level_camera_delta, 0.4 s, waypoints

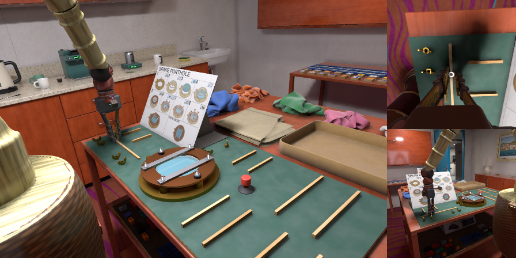R -372 451 1020, 0 100 0, 79 0 62, 14. Base. Camera 487, -3 40 92, 100 8 0

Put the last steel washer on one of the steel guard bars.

R564445452500534500498
